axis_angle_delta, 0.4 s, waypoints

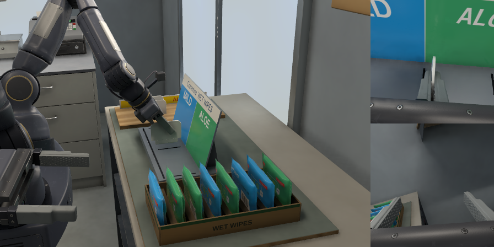R 209 -457 300, 98 -19 -7, -20 -97 -14, 110. L 477 140 108, 62 0 -79, 0 -100 0, 3. Base. Camera 234 -1009 611, 23 90 -38, 97 -25 -2

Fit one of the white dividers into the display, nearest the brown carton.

right position: 0.0 -0.1 0.0; rotation: -0.13 -0.88 0.46 0.1
left position: 0.1 -10.6 0.0; rotation: -0.76 -0.26 -0.59 0.1; gripper: 0.0
base: 0.0 0.0 0.0
